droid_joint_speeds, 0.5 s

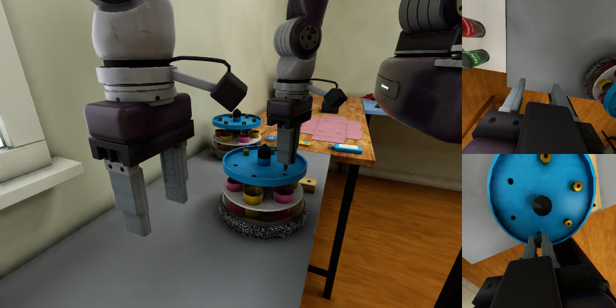R joints -45 28 35 103 0 14 60, 297 46 175, 0 0 -100, -26 -96 0, 14. L joints 25 31 20 108 0 20 -26, 383 340 212, 0 0 -100, -1 -100 0, 55. Torso joints 867. Base. Camera 209 515 370, 39 -84 -38, -91 -42 -1

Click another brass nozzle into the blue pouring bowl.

[-0.02, 0.13, 0.04, -0.08, -0.01, -0.09, 0.03, 1.00, 0.00, 0.00, 0.00, 0.00, 0.00, 0.00, 0.00, 0.42, 0.000, 0.000, 0.000, 0.000]
